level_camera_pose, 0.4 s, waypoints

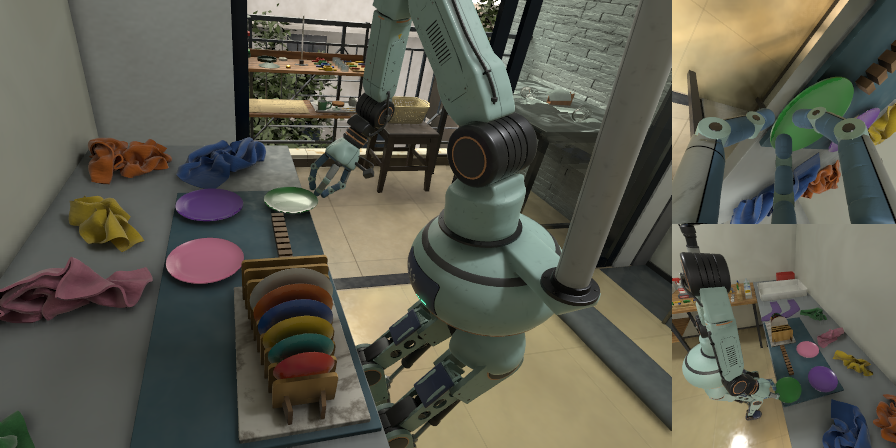R 2 505 969, -49 84 -22, -78 -54 -32, 21, tips 0 -19 147, 16 9 146, -16 9 146. Base. Camera 548, 5 53 85, 100 -9 0
R500626492451584478422446468021t500500500i500500500m500500500 B500500500

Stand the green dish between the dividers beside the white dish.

R499627492451584478422446468023t500499500i501501500m499501500
